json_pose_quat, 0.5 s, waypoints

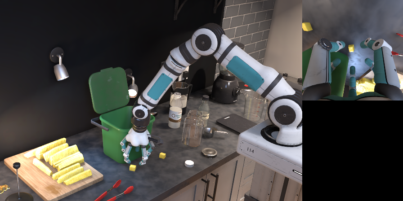R 202 -557 87, -9 -15 -98, 85 -52 0, 74, tips 0 -45 147, 42 -14 147, 26 36 147, -26 36 146, -43 -13 146. Camera 1300 530 1041, -67 -62 -41, -70 71 7
{"arm": {"position": [0.202, -0.557, 0.087], "rotation": [0.043, 0.870, 0.486, -0.076], "gripper": 0.074, "thumb": [0.000, -0.045, 0.147], "index": [0.042, -0.014, 0.147], "middle": [0.026, 0.036, 0.147], "ring": [-0.026, 0.036, 0.146], "little": [-0.043, -0.013, 0.146]}}

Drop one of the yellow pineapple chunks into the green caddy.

{"arm": {"position": [0.195, -0.572, 0.030], "rotation": [0.041, 0.873, 0.480, -0.075], "gripper": 0.056, "thumb": [0.000, -0.033, 0.147], "index": [0.032, -0.011, 0.146], "middle": [0.020, 0.028, 0.147], "ring": [-0.020, 0.028, 0.146], "little": [-0.035, -0.011, 0.146]}}
